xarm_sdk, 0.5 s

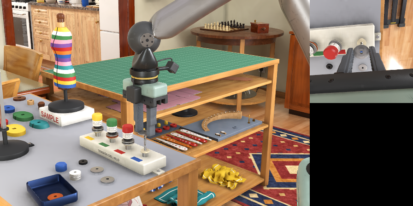R 514 137 102, 0 0 -100, -87 50 0, 31. Base. Camera 207 1084 465, 27 -92 -29, -96 -28 0
arm.set_servo_cartesian([513.7, 136.7, 102.1, -179.9, 0.1, -119.8])
arm.set_gripper_position(242)
base.move(0.0, 0.0, 0.0)

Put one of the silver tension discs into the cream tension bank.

arm.set_servo_cartesian([513.6, 136.7, 90.9, -179.9, 0.1, -119.8])
arm.set_gripper_position(0)
base.move(0.0, 0.1, 0.0)
